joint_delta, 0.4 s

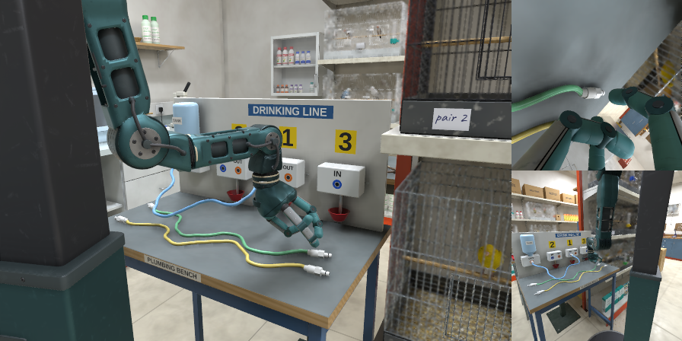R joints 45 3 89 -2 -90 53, 291 -330 898, -9 -68 -73, -10 -72 68, 38, tips 0 30 107, 22 13 152, -23 13 152. Torso joints 845. Base. Camera -443 -371 1236, 95 21 -24, 21 -98 -2

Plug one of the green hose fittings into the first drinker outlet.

R501502463500535498499i500500500m500500500 B500500500
